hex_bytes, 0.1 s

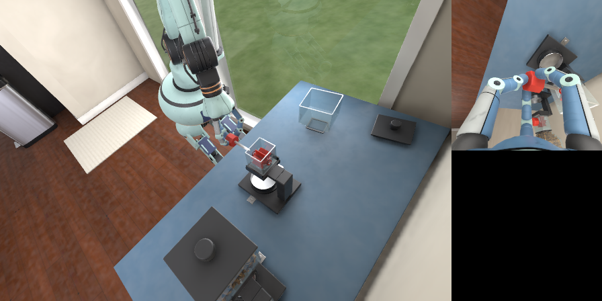R -109 524 459, 8 96 -27, 72 -24 -64, 22, tips 0 -6 145, 22 12 146, -23 13 146. Base. Camera 686, -17 78 60, 98 22 0

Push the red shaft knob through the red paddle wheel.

800800800800800800F2E800800800800800800800800800800800800
